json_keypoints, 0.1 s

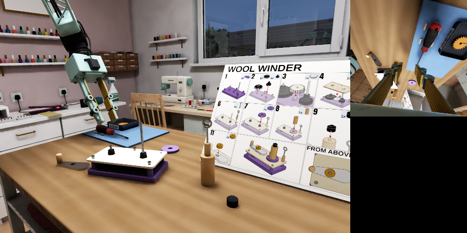R 779 331 100, -12 -51 -85, 99 -10 -8, 48. Base. Camera 208 -296 270, 84 49 -22, 50 -87 -4
{"arm": {"points": [793.4, 392.6, 202.2, 745.6, 334.5, 102.7, 813.1, 327.7, 97.6]}, "base": [0.0, 0.0, 0.000]}

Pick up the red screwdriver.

{"arm": {"points": [818.0, 439.8, 187.0, 770.5, 373.5, 92.7, 837.9, 364.5, 89.6]}, "base": [-0.1, 0.1, 0.000]}
